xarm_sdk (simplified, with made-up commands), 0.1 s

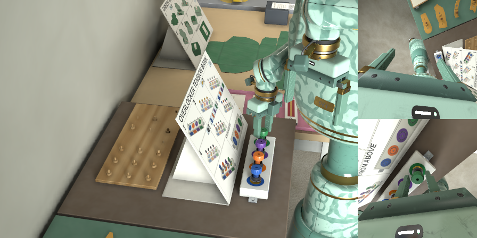R 57 -261 75, 0 0 -100, -100 -1 0, 40. L 389 134 467, 0 0 -100, 0 -100 0, 110. Base. Camera 1264 729 1080, -56 -64 -53, -75 66 -1
right.set_servo_cartesian([56.5, -260.7, 74.9, 180.0, -0.3, -89.6])
right.set_gripper_position(311)
left.set_servo_cartesian([388.6, 134.2, 467.1, -179.9, 0.0, 0.1])
left.set_gripper_position(850)
base.move(0.0, 0.0, 0.0)

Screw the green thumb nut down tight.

right.set_servo_cartesian([58.0, -259.8, 74.7, 180.0, -0.3, -64.4])
right.set_gripper_position(348)
left.set_servo_cartesian([388.7, 133.8, 467.1, -179.9, 0.0, 0.0])
base.move(0.0, -0.2, 0.0)
